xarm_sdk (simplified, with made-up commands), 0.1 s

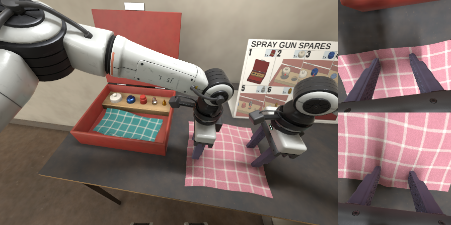R 347 -286 13, 0 -1 -100, 99 -15 0, 57. L 376 -94 13, 0 0 -100, 99 -15 0, 60. Head 0 48. Camera 148 0 445, 67 0 -74, 0 -100 0
right.set_servo_cartesian([347.5, -286.4, 13.4, 180.0, 0.4, 81.3])
right.set_gripper_position(377)
left.set_servo_cartesian([376.0, -94.1, 13.4, 179.9, -0.3, 81.6])
left.set_gripper_position(400)
head.move(-0.1, 47.9)

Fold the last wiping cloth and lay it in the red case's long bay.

right.set_servo_cartesian([348.5, -284.5, 10.4, 180.0, -0.2, 81.3])
right.set_gripper_position(311)
left.set_servo_cartesian([376.0, -96.1, 10.4, 179.9, -0.2, 81.4])
left.set_gripper_position(365)
